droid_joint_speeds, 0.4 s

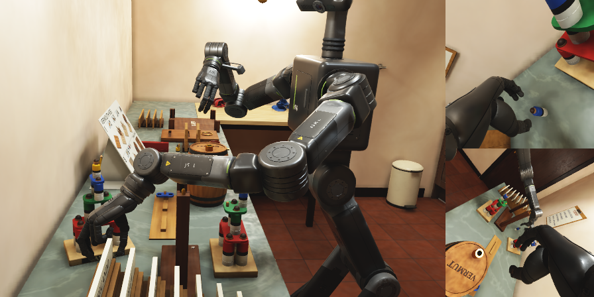R joints 48 45 -20 129 91 -88 -32, 360 -140 342, 34 12 -93, -3 99 11, 39, tips 15 20 124, 24 73 126, 6 74 126, -10 40 66, -21 39 60. L joints 59 44 -69 77 32 -64 48, 600 352 98, -1 21 -98, -98 -19 -3, 49, tips 15 -15 124, 24 -79 126, 6 -79 126, -10 -40 66, -21 -39 59. Torso joints 390. Base. Camera 447 1211 602, -11 -95 -28, -99 10 5

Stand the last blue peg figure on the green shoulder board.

[0.00, 0.00, 0.00, 0.00, 0.00, 0.00, 0.00, 0.59, 0.000, 0.000, 0.000, 0.000, 0.000, 0.000, 0.000, 0.000, 0.000, 0.000, 0.000, 0.000, 0.000, 0.000, 0.000, -0.02, -0.02, 0.00, -0.03, -0.02, 0.03, 0.01, 0.48, 0.000, 0.000, 0.000, 0.000, 0.000, 0.000, 0.000, 0.000, 0.000, 0.000, 0.000, 0.000, 0.000, 0.000, 0.000, 0.000, 0.000, 0.000, 0.000]
